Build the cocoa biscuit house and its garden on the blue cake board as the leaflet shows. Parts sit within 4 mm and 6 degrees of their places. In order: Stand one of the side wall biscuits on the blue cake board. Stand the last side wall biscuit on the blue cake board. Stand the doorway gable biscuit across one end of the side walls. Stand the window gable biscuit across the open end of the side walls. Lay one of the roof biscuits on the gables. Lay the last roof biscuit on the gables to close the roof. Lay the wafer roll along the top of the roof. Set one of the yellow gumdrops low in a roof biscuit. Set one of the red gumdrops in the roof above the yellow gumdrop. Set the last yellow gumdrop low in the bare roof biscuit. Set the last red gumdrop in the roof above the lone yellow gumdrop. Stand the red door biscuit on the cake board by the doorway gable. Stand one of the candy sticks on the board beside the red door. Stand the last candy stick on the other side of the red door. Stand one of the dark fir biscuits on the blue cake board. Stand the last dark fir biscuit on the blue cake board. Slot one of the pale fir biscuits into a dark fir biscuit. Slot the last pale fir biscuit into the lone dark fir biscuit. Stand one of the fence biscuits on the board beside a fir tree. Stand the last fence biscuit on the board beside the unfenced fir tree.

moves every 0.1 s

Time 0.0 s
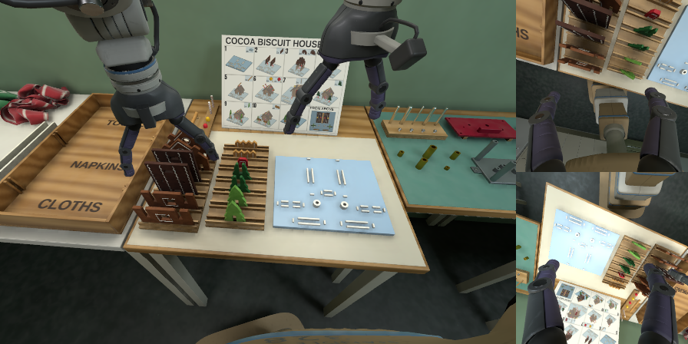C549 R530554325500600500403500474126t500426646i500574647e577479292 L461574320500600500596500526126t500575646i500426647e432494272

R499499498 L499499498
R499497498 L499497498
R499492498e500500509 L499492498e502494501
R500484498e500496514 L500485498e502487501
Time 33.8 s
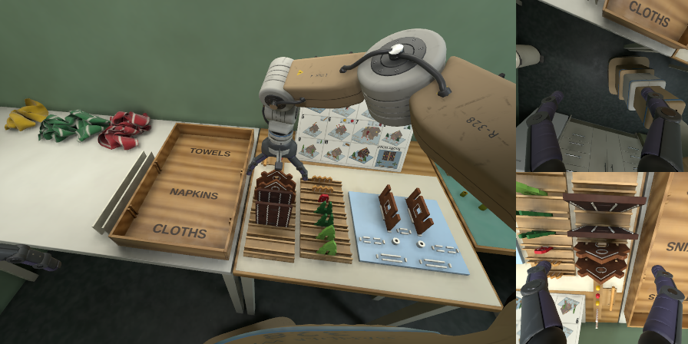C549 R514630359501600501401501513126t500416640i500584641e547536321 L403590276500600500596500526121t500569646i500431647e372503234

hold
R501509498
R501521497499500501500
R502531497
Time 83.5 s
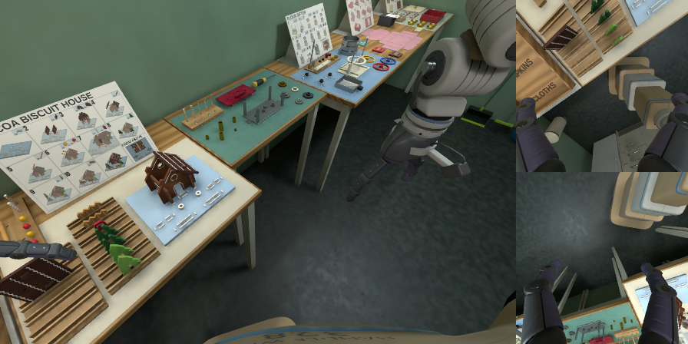C549 R562591320500600500407500463123t500430646i500570647e610507302 L403590276500600500596500526126t500602626i500398629e372503235

L488513501501487501500t500488510i500513508
L486515501502477501500t500489509i500513508
L487514501504469502500t500488509i500511507
L489512501505464503500t500488508i500512508
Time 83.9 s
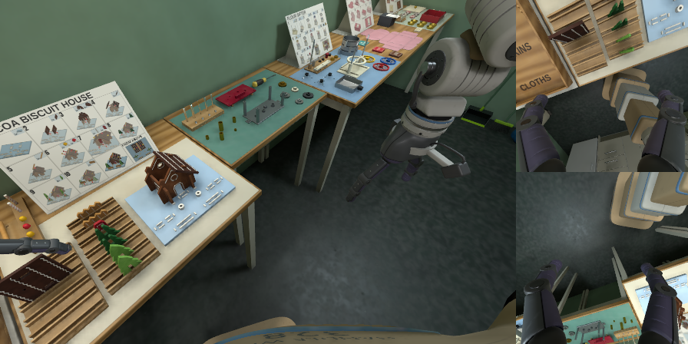C549 R562591320500600500407500463123t500430646i500570647e610507302 L398596277498600502587500549126t500589637i500412637e369508235

L491510500505463503500t500488507i500511507e498505502
L492509500506463502500t500489505i500511506e499503501
L492508500506464501500t500492503i500511504
L491509500507463501500t500494501i500504502
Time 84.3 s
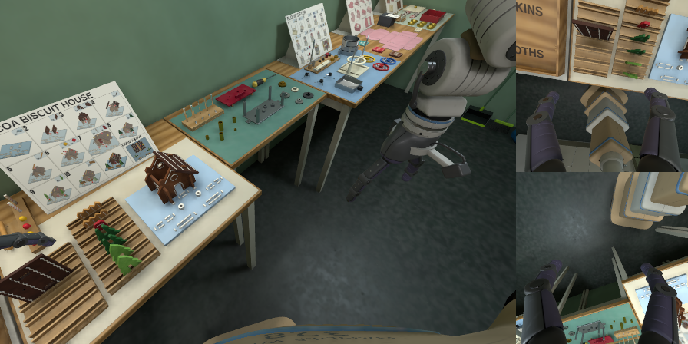C549 R562591320500600500407500463123t500430646i500570647e610507302 L393601278492599508543496590126t500573646i500427646e368510235

L491509500507463500500t500499500i500502501
L492509500508463500500t500499501i500514504
L492509500508463500500t500501500i500504500
L492509500508464499500t500492502i500510502e499505502
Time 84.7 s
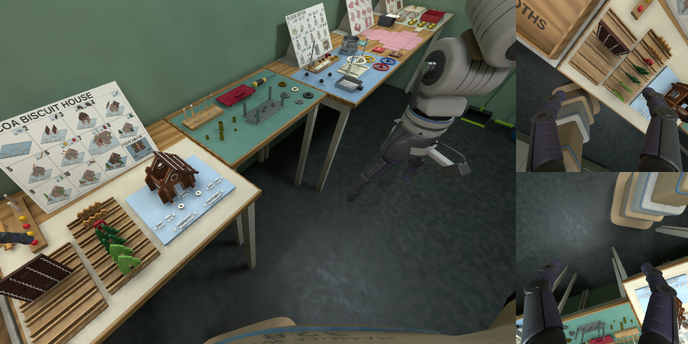C549 R562591320500600500407500463123t500430646i500570647e610507302 L389605279486598512490486599118t500571647i500436649e367514235

L491510501509463498500t500479504i500525503e499505502
L491509501510463498500t500497500i500503500
L492509500510464498500t500508497i500488496
L492510499511464497500e496516500
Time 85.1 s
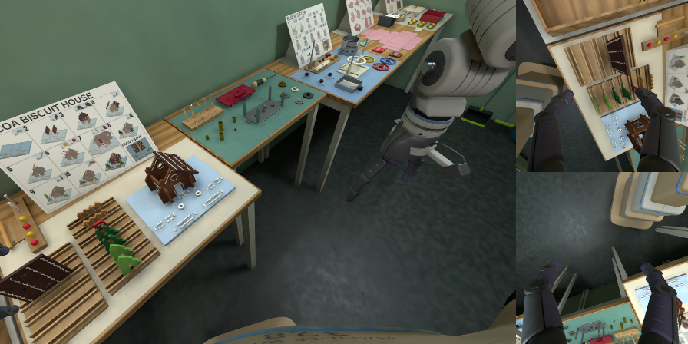C549 R562591320500600500407500463123t500430646i500570647e610507302 L385610280481597517441475577105t500564648i500442649e366517235

L492510500511464497500i500489497e496516501
L492510500512465497500e497512501
L493509501512465496500e498508501
L493509501512465495500e499507502
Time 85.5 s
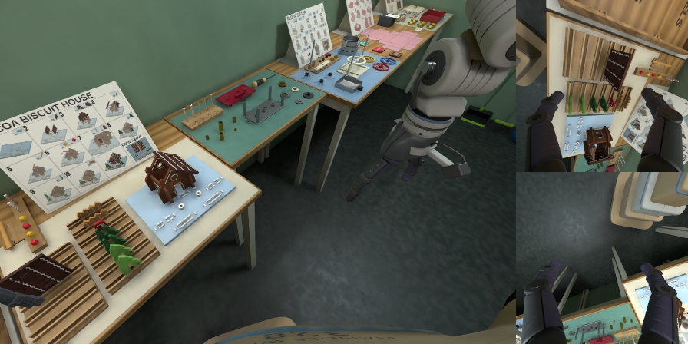C549 R562591320500600500407500463123t500430646i500570647e610507302 L382614280476595521413470539121t500569646i500432647e364522235

L492510501513464495500e499510503
L492510500514466495500e497516499
L493510500514466494500e496518497
L492510500515465494500e498513500
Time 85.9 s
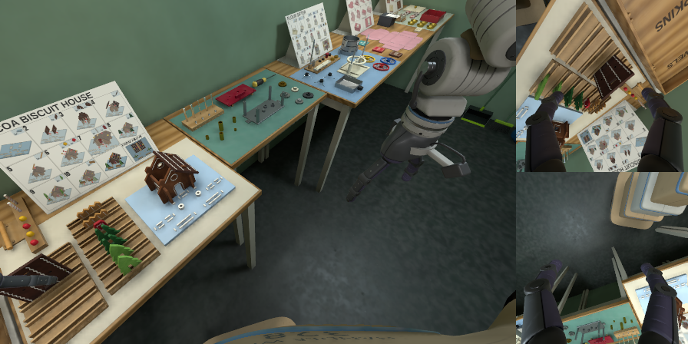C549 R562591320500600500407500463123t500430646i500570647e610507302 L379619281471592526404475485121t500570646i500431647e363528234

L492511501515466493500e499511502
L492513502515468493500e497517497
L491515503514470493500e496520496
L491515503510479495500e497517496
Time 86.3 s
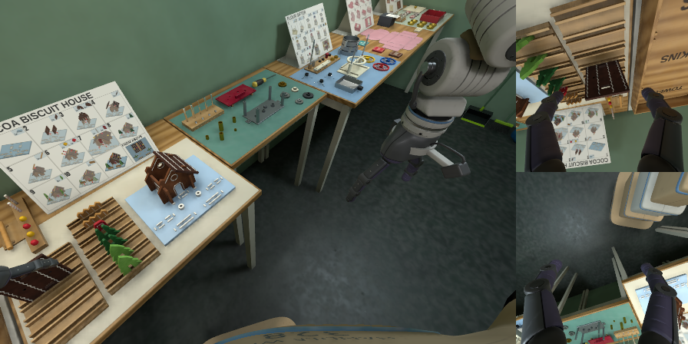C549 R562591320500600500407500463123t500430646i500570647e610507302 L374626283466589530426494434121t500570646i500431647e362534233

L493514503507488497500e499514495
L496508501504494499500e498510497
L499502500e500505499
hold
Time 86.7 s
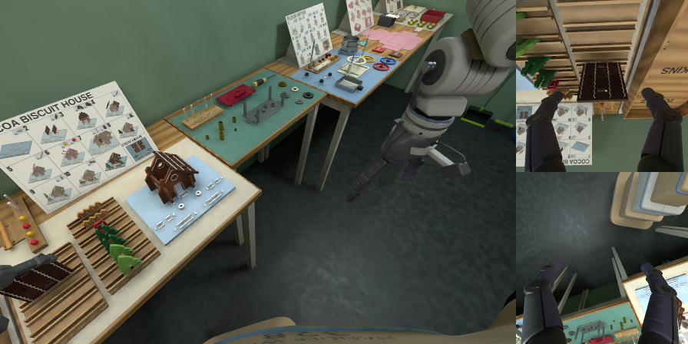C549 R562591320500600500407500463123t500430646i500570647e610507302 L372630284465588531434500425121t500570646i500431647e362538232

hold
hold
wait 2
L502498499
hold
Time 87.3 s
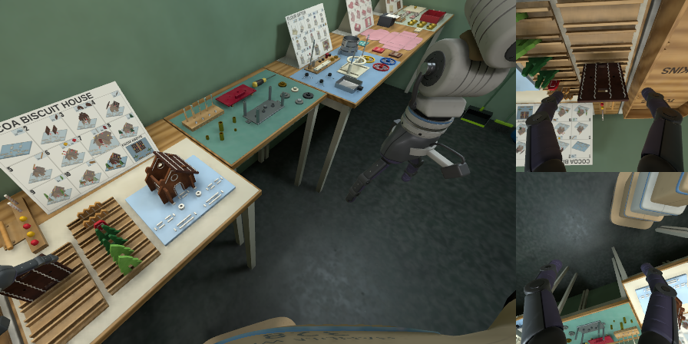C549 R562591320500600500407500463123t500430646i500570647e610507302 L372630284465588531434500425121t500570646i500431647e362539232

L501499500
hold
hold
L497507502
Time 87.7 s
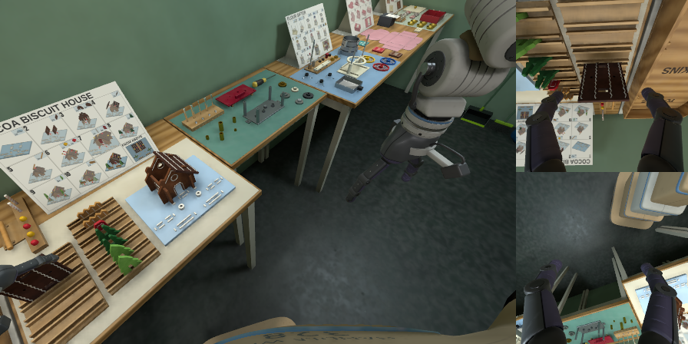C549 R562591320500600500407500463123t500430646i500570647e610507302 L372630284465588531434500425121t500570646i500431647e362539232

L493517505
L489526509
L487530510500501500500
L488529509
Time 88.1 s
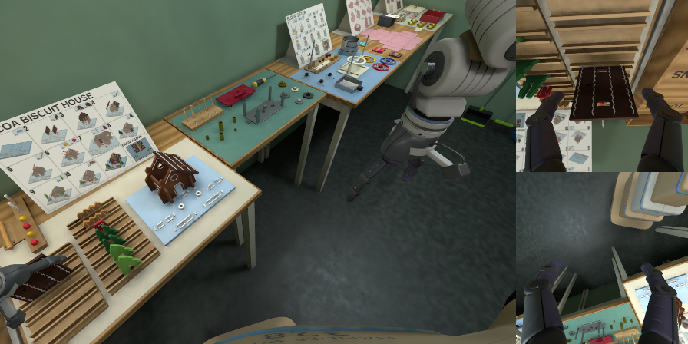C549 R562591320500600500407500463123t500430646i500570647e610507302 L367642288465588531434499425121t500569646i500431647e363544234

L491522507e503514504
L494515505e503512503
L496510503e503509503
L498505501
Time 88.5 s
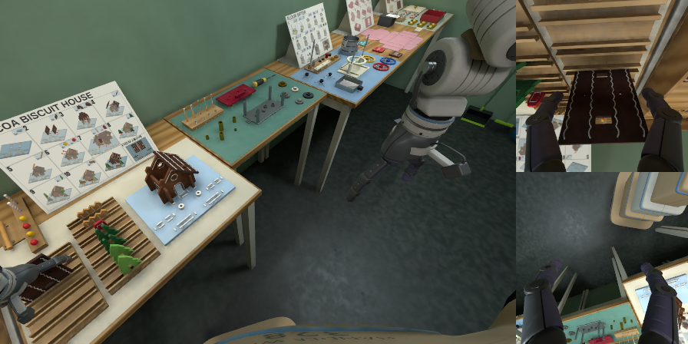C549 R562590320500600500407500463123t500430646i500570647e610507302 L365649291465588531433500425121t500569646i500431647e363548235

hold
hold
hold
Lt500486500i500512500
hold
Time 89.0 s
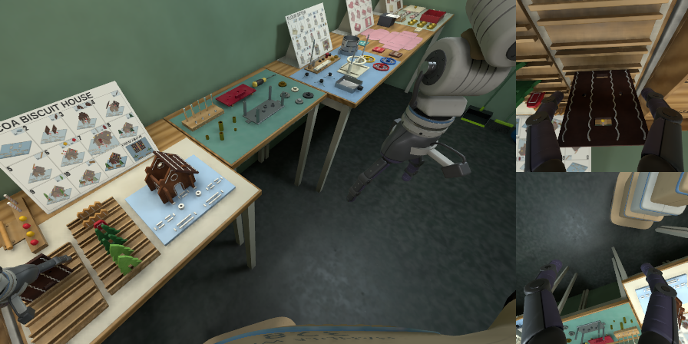C549 R562590320500600500407500463123t500430646i500570647e610507302 L364649291465588531433500425114t500566646i500434647e363548235

Lt500489500i500511500
Lt500502500i500501500
Lt500500502i500510502
Lt500492502i500520502
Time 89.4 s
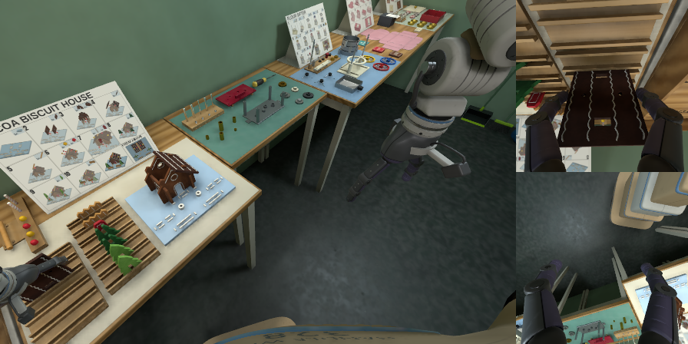C549 R562590320500600500407500463123t500430646i500570647e610507302 L364649291465588531433500425102t500560646i500442647e363548235

Lt500486502i500523501
Lt500485502i500520501
L500493499t500481500i500524499
L500481500
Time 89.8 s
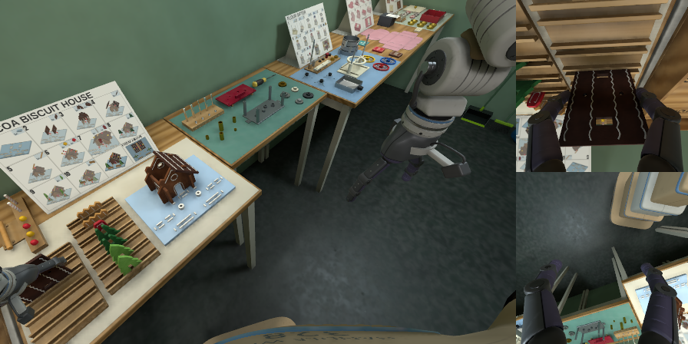C549 R562590320500600500407500463123t500430646i500570647e610507302 L364648291465588531433500426098t500559647i500444647e363548235

L503468503500503502500
L508457510499509505500i500526499
L513456518498517509500
L517463525497524513500
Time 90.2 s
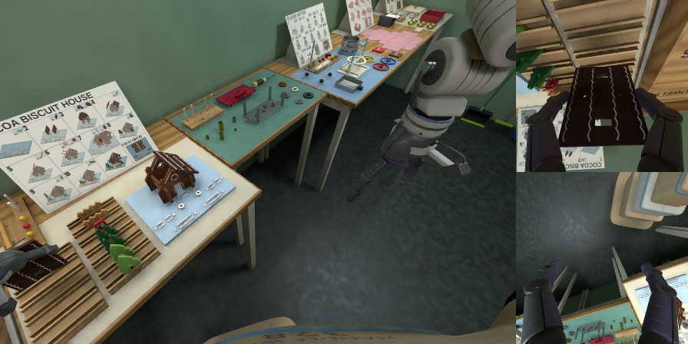C549 R562590320500600500407500463123t500430646i500570647e610507302 L367633295464586535424495435098t500558646i500444647e363542235

L519472529496529517500
L520479530496531519500e512489530
L521484530496530519500
L521486531496529521500
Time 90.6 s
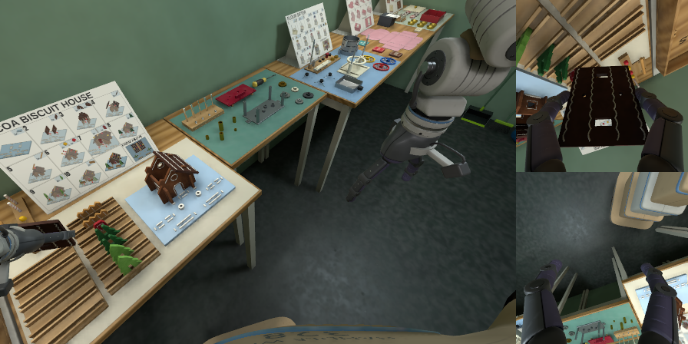C549 R562591320500600500407500463123t500430646i500570647e610507302 L375624308461579547408470473098t500558646i500444647e367538246

L522490531496528522500
L522493531496528523500
L522495531496526523500
L523496531495526525500
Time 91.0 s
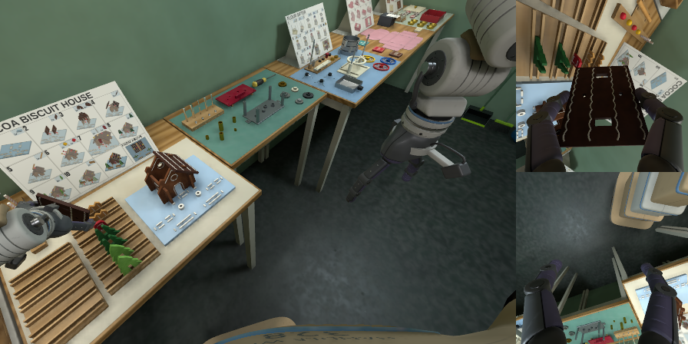C549 R562591320500600500407500463123t500430646i500570647e610507302 L382621320458570557418444508098t500558646i500444647e375537259

L522498530495525525500e524505526
L522500531495524527500e525509526
L522502531495523528500e526513523
L523504531495522528500e528512523
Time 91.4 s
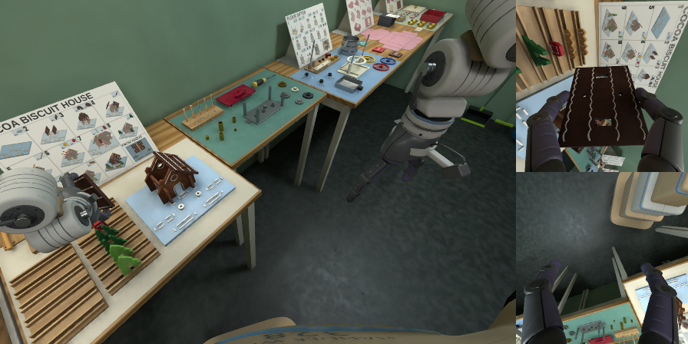C549 R562591320500600500407500463123t500430646i500570647e610507302 L393621336455557569459418541098t500558646i500444647e386541270

L523507529495521528500e530511522
L523510528495520529500e534513521
L522513528495519530500e537518518
L523517528494517531500e542523517
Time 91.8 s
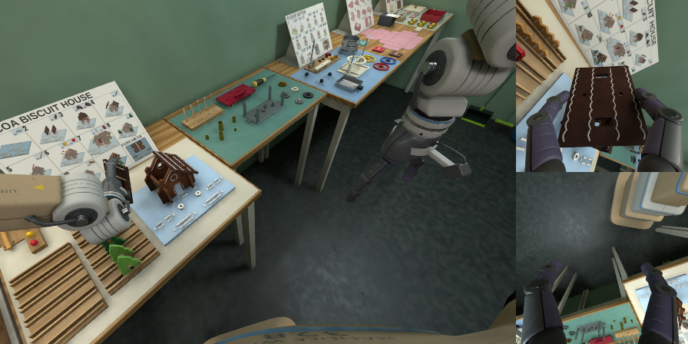C549 R562590320500600500407500463123t500430646i500570647e610507301 L402625350455544578510416553098t500558646i500443647e399547278

L523520528495514527500e542528512
L523524527497511521500e539534505
L520524522498508515500e534535500
L514519514499504507500e525528497
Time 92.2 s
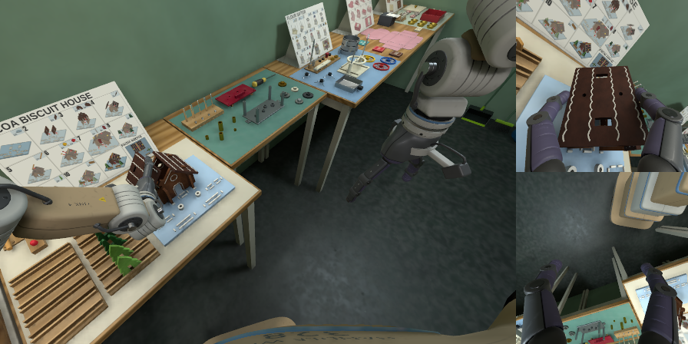C549 R562591320500600500407500463123t500430646i500570647e610507301 L411635362455534583545428554098t500558646i500443647e415560281

L508513507500502502500e514520496
L502504502
hold
hold
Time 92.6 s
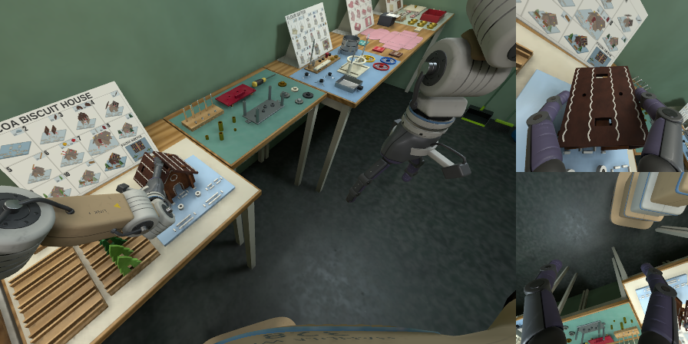C549 R562591320500600500407500463123t500430646i500570647e610507301 L414638365456533583547429553098t500558646i500443647e419565280

hold
hold
hold
L497499497
hold
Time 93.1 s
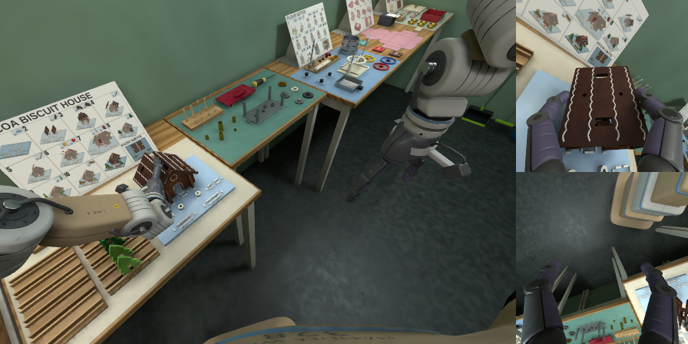C549 R562591320500600500407500463123t500430646i500570647e610507301 L413639364456533583547429553098t500558646i500443647e419565280

hold
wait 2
L501499500
L502501501e501506497
L502502501
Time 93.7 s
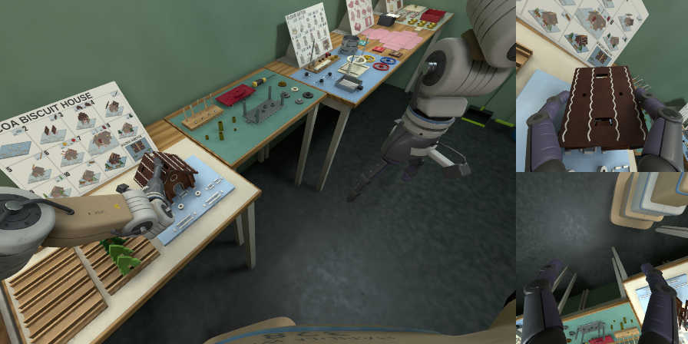C549 R562591320500600500407500463123t500430646i500570647e610507301 L414639365456533583547429553098t500558646i500443647e419566280

L501502501
L502502501500501500500
L502503501e504508497
L502502501e503509497
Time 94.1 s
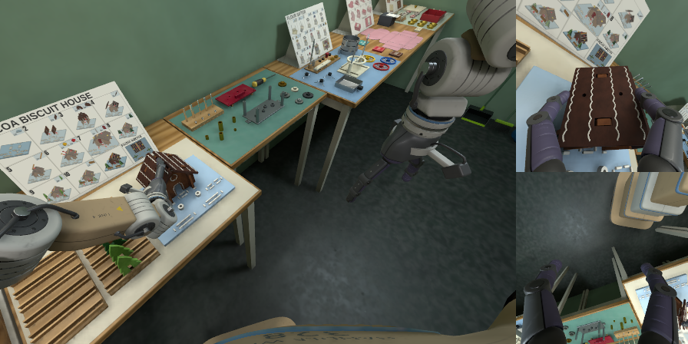C549 R562591320500600500407500463123t500430646i500570647e610507301 L415640366456533584547429553098t500558646i500443647e420568279

L501501500e503508497
L501500499
hold
hold
Lt500490501i500516501
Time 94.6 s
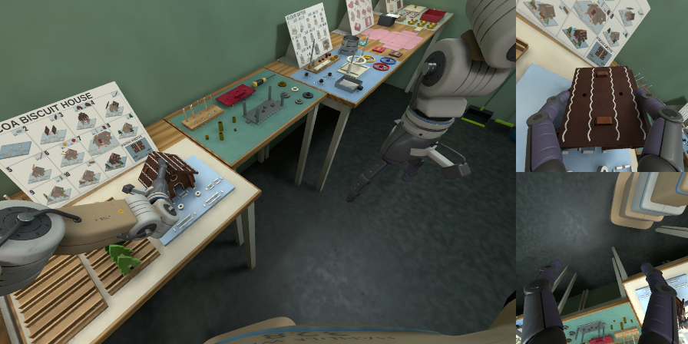C549 R562591320500600500407500463123t500430646i500570647e610507301 L416642367457534584547429553100t500559646i500442647e421570278

Lt500498500i500503500
Lt500502500i500498500
Lt500504500i500497500
L499498498t500508500i500493500
Lt500509500i500490500
Lt500507500i500493500
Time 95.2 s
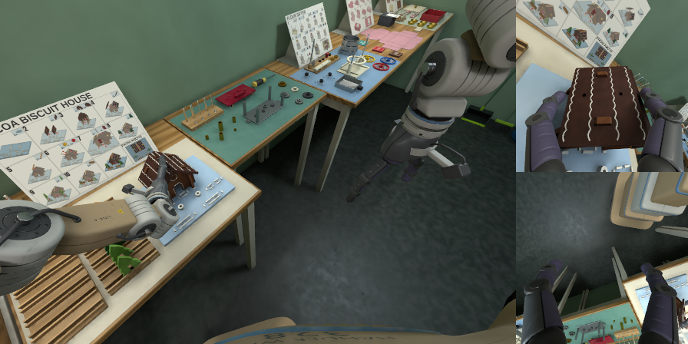C549 R562591320500600500407500463123t500430646i500570647e610507301 L416642367457534584547429553115t500567646i500435647e420570278

Lt500502500
hold
Lt500499500
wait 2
L499492490499500500500
L498486482497500499500
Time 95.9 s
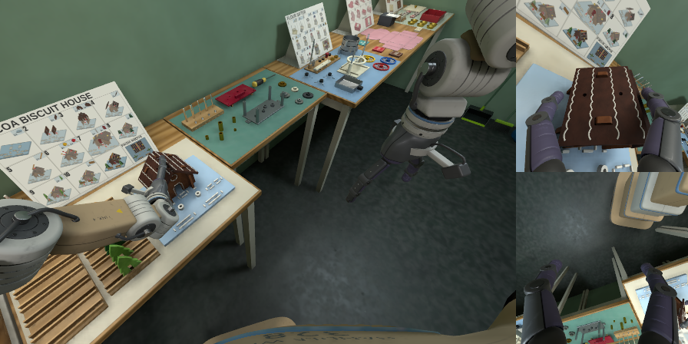C549 R562591320500600500407500463123t500430646i500570647e610507301 L416641366457534584547430553120t500569646i500432647e418568279

L497481479488499494500
L497477481479499489500
L497473484473500485500
L496473486470501484500
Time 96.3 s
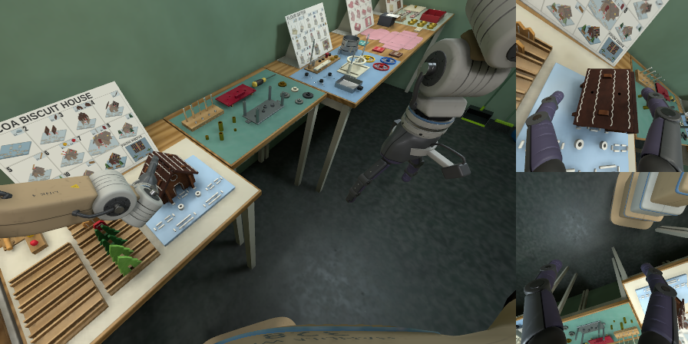C549 R562591320500600500407500463123t500430646i500570647e610507302 L415633358462559571538440570120t500569646i500432647e403557278

L496474486469500484500
L496476485469499484500
L496478484469499485500
L497478484472500486500
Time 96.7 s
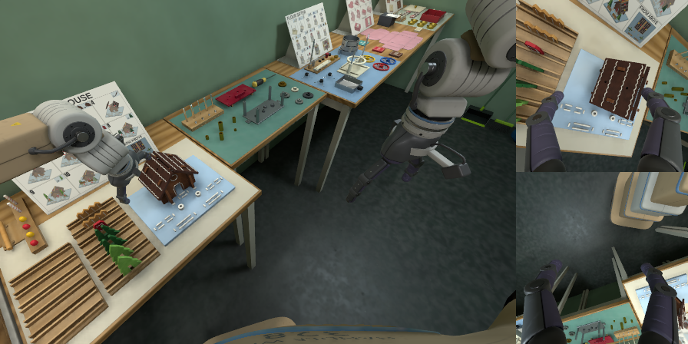C549 R562591320500600500407500463123t500430646i500570647e610507302 L413625352479590539528467590120t500569646i500432647e402546280

L499480485480500489500
L500483487488500493500
L499490490494500497500
hold
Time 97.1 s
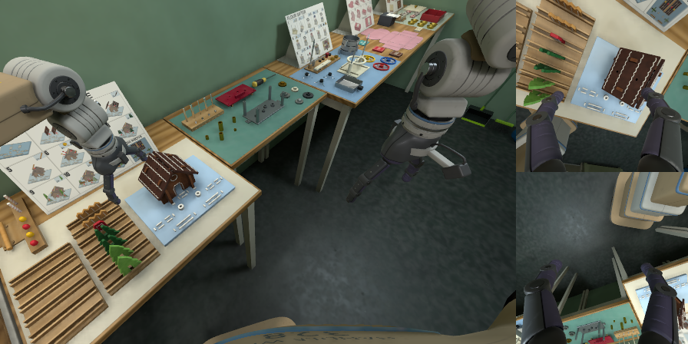C549 R562591320500600500407500463123t500430646i500570647e610507301 L413619347490597520525483595120t500569646i500432647e407540282

hold
hold
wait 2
L500499497
hold
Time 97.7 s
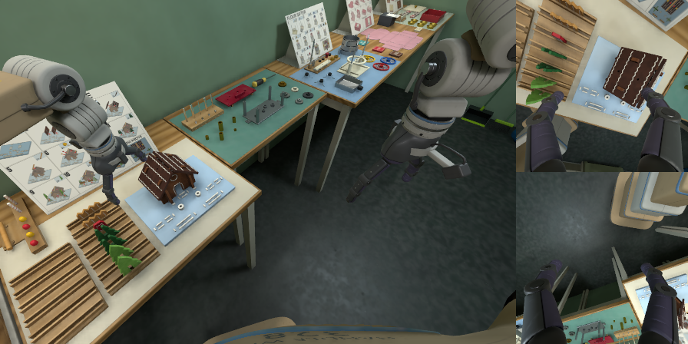C549 R562591320500600500407500463123t500430646i500570647e610507301 L413619347490598520525484595120t500569646i500432647e408540282

hold
hold
B502501498
B507505495
B514511490
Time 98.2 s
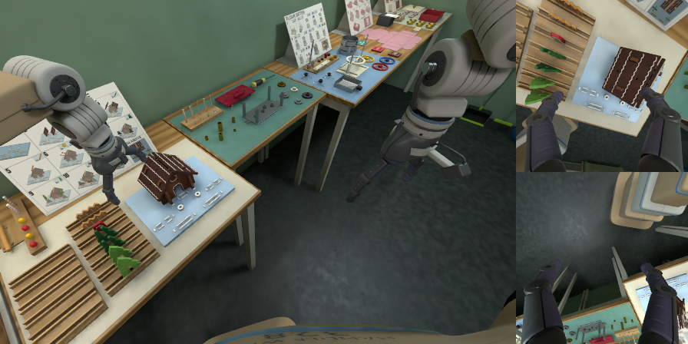C549 R562591320500600500407500463123t500430646i500570647e609507302 L413618347490597520525483595120t500569646i500432647e407540283

B522517485
L497501499 B529521481
B534525478
B537528475
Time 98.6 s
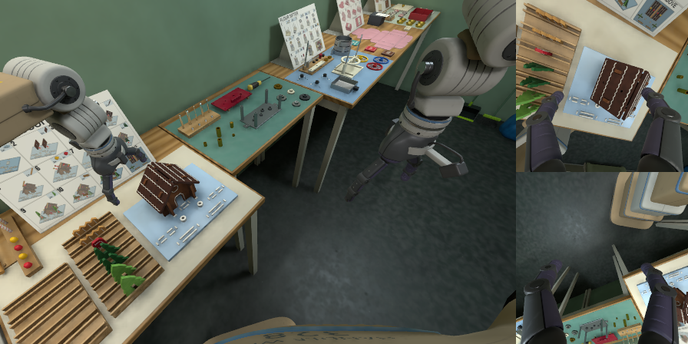C549 R561591321500600500407500463123t500430646i500570647e609507302 L413619347490598519525484595120t500569646i500432647e408540283

B540530473
B541530473
B539528475
B537527476
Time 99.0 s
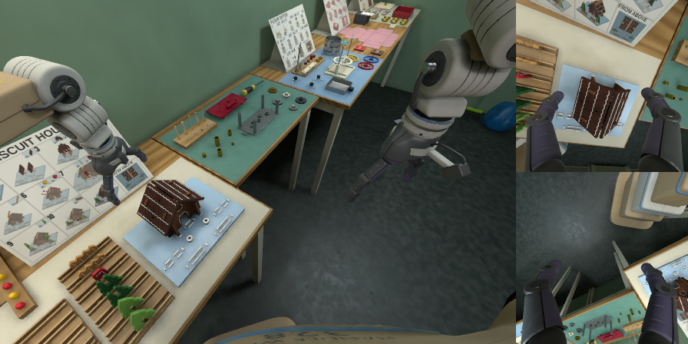C549 R562591320500600500407500463123t500430646i500570647e610507301 L414619347490598520525484595120t500569646i500432647e408540283

B531523480
B525519483
B518514488
B511508493
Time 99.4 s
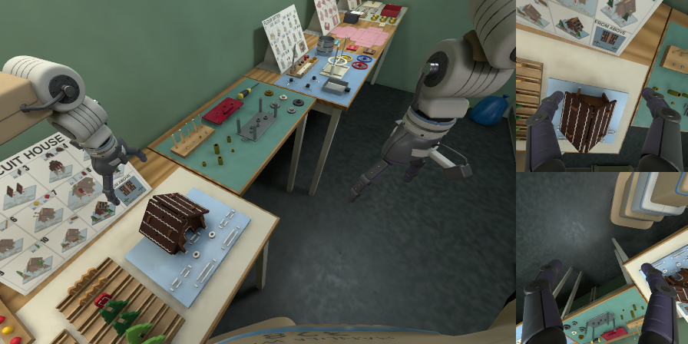C549 R562591319500600500407500463123t500430646i500570647e611507300 L414619346490598519525484595120t500569646i500432647e408540282

hold
hold
hold
hold
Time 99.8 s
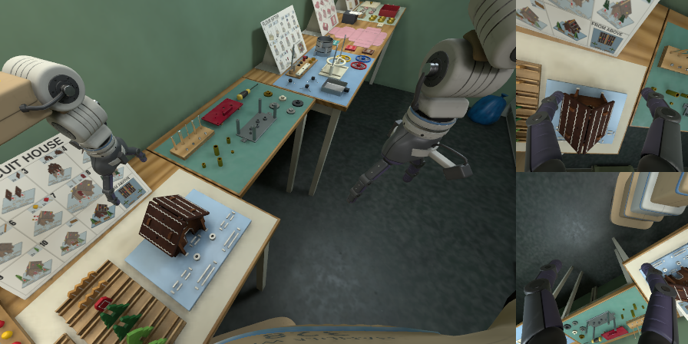C549 R562591320500600500407500463123t500430646i500570647e610507301 L413618346490598520525483595120t500569646i500432647e407540282

hold
hold
hold
hold
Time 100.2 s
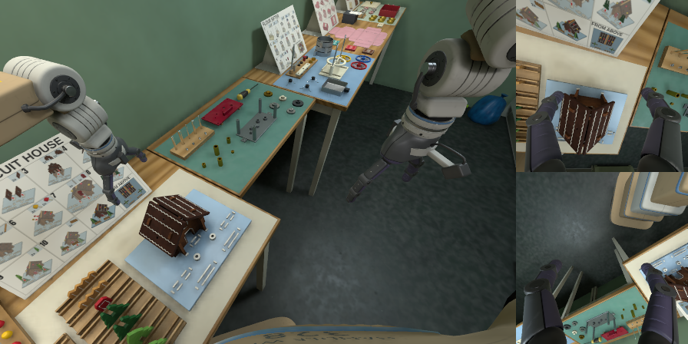C549 R562591320500600500407500463123t500430646i500570647e610507301 L414619346490598519525484595120t500569646i500432647e408540282

L492501490t500504500i500495500
L484505481500499500500t500512496i500487496
L474509470500496499500e462500483
L469510462500493497500e455494475
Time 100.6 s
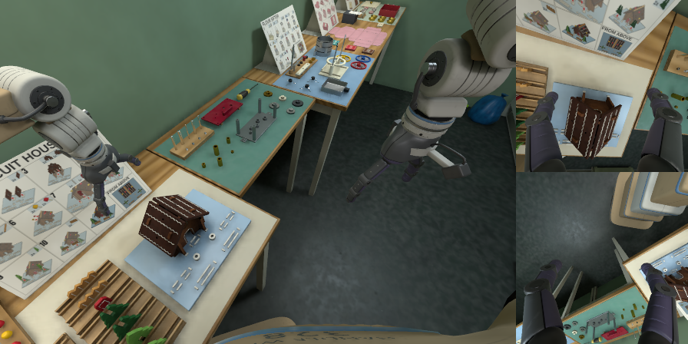C549 R562591320500600500407500463123t500430646i500570647e610507301 L407621340489597519523483596126t500579643i500422644e397541278

L467510455499488496500e456495471
L467509452498484495500e460500469
L467507451498482495500e463500467
L468505450498480495500e466499464
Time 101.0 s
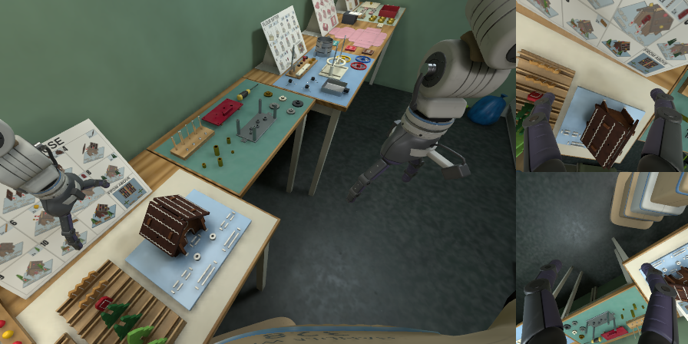C549 R562591320500600500407500463123t500430646i500570647e610507302 L394626321491598516501484599126t500581642i500419643e379540264

L469504449498480495500e469501462
L468503449497479495500
L466504451497479495500
L464503454497480495500
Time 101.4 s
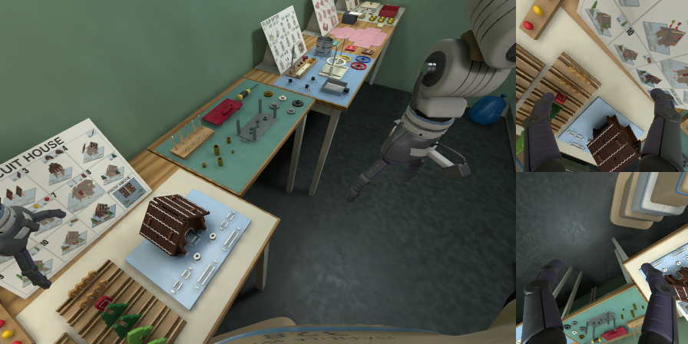C549 R562591320500600500407500463123t500430646i500570647e610507302 L381628300494599511470487595126t500581642i500419643e367540246

L462505456497480496500
L460507457497480496500
L458509460497479497500
L457511463497480497500
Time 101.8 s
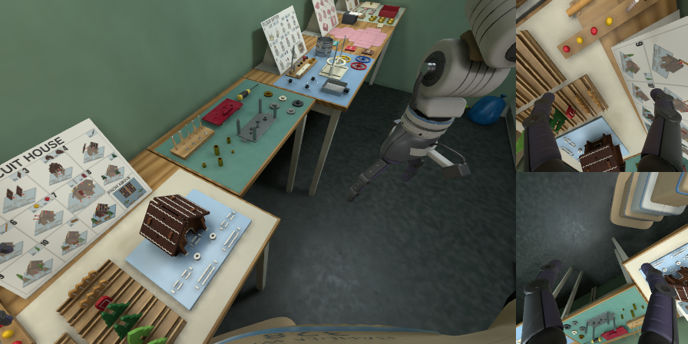C549 R562591320500600500407500463123t500430646i500570647e610507302 L364631283497600507443493582126t500581642i500419643e361542229

L457514466497480497500
L455517468497479498500
L456521471497481499500
L458524473497484499500
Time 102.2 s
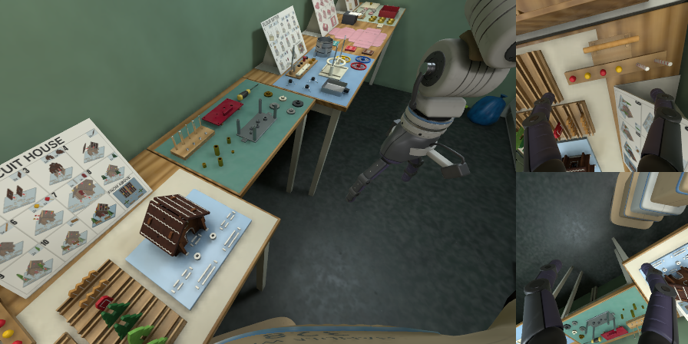C549 R562591320500600500407500463123t500430646i500570647e610507302 L347637271500600502424499564126t500581642i500419643e361544223

L463528477498488500500
L470530483499492501500
L482526490500496501500
L492520495
